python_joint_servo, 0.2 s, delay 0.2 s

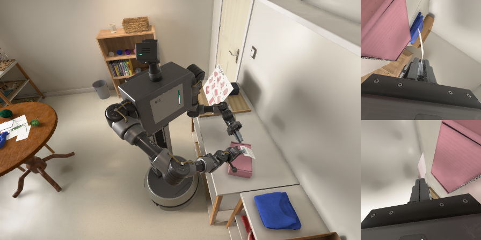R joints 72 -5 -119 75 9 -9 1, 503 256 182, 21 90 -39, -24 -34 -91, 0. L joints -13 5 42 115 -68 -7 -50, 438 330 172, 88 -43 -20, 30 19 94, 14. Torso joints 842. Base. Camera 737 -404 1127, -54 43 -72, 66 75 -5
right.servo_j([1.249, -0.090, -2.077, 1.312, 0.152, -0.156, 0.012])
right.gripper.move(0.000)
left.servo_j([-0.235, 0.089, 0.728, 2.011, -1.181, -0.121, -0.880])
left.gripper.move(0.014)
torso.move(0.842)
base.move(0.000, 0.000, 0.000)

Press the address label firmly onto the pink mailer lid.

right.servo_j([1.145, -0.113, -2.046, 1.427, 0.222, -0.594, -0.015])
left.servo_j([-0.132, 0.175, 0.607, 2.058, -1.152, -0.610, -0.899])
left.gripper.move(0.000)
